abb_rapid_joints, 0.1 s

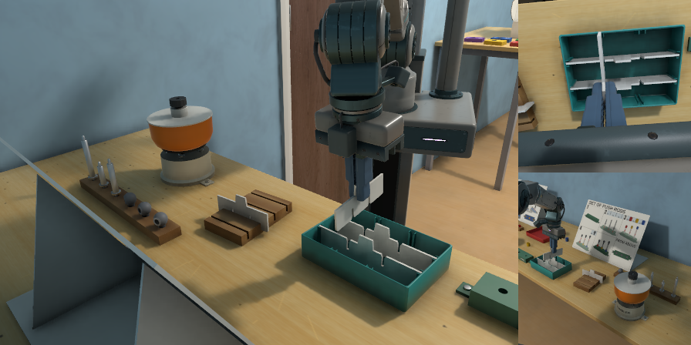R joints 1 46 6 70 -1 70 28, 668 34 116, -10 5 -99, 41 91 1, 2. Torso joints 473. Camera 1222 117 410, -83 -36 -43, -37 93 -5
MoveAbsJ [1.4,46.3,6.1,70.1,-1.0,69.6,27.8], vmax, fine, tool0;
g_MoveTo 2.1;
Set_torso [472.8];

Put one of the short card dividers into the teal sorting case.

MoveAbsJ [1.5,47.4,5.8,71.2,-1.0,67.3,28.0], vmax, fine, tool0;
g_MoveTo 0.3;
